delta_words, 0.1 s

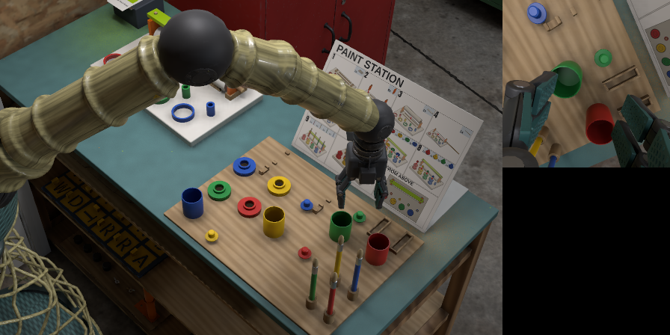R 239 1261 1079, -1 100 0, 100 1 -1, 70. Base. Camera 1407, 0 73 68, 100 0 0

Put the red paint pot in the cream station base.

R right 30 down 10 near 44 cw 4 B500500500
